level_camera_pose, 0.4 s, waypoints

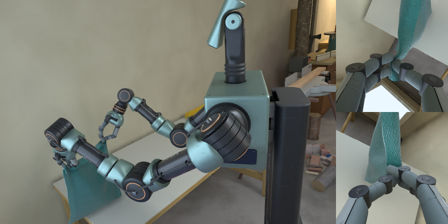R -355 503 1052, -54 81 -23, -83 -46 33, 0, tips 0 5 141, 12 -1 144, -12 16 145. L -458 501 856, -29 82 50, 86 45 -24, 0, tips 0 8 145, 12 -6 148, -12 -6 145. Base. Camera 876, -4 35 94, 99 10 0
R411626513446581477417454533000t500500500i500500500m500500500 L386625464471582550586545476000t500500500i500500500m500500500 B500500500

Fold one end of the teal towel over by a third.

R402610514439576479422446531000t500522484i500481488m500478491 L381609463461577551582554481000t500468480i500528484m500521488
